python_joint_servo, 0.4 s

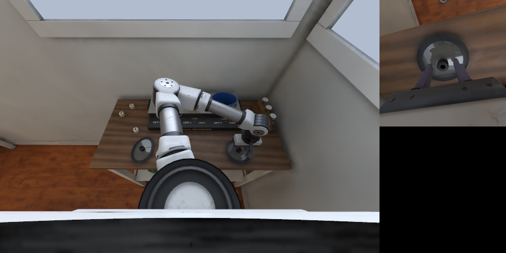R joints -19 87 105 128 102 80 69, 503 -258 836, 0 0 -100, -1 100 0, 50. Torso joints 678. Base. Head 0 57. Camera 240 0 1456, 54 0 -84, 0 -100 0
arm.servo_j([-0.335, 1.521, 1.839, 2.226, 1.774, 1.388, 1.213])
arm.gripper.move(0.050)
torso.move(0.678)
base.move(0.000, 0.000, 0.000)
head.move(0.001, 0.996)

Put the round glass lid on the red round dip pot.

arm.servo_j([-0.334, 1.517, 1.848, 2.223, 1.783, 1.383, 1.212])
arm.gripper.move(0.010)
